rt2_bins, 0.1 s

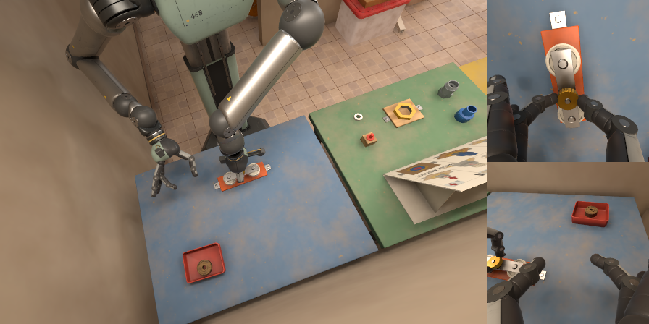R 424 -323 147, 82 6 -57, 8 -100 0, 62, tips 0 -41 145, 23 102 129, 0 39 146, -23 99 132. L 460 -135 67, 0 0 -100, 94 -35 0, 23, tips 0 21 144, 23 -87 141, 0 -20 146, -23 -78 145. Base. Camera 799 -196 903, -40 9 -91, 45 88 -11

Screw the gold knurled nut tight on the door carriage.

0 128 128 128 128 128 128 127 128 128 128 128 128 128 128 128 128 128 128 128 128 128 127 128 128 103 238 128 128 128 128 128 128 128 128 128 128 128 128 128 128 128
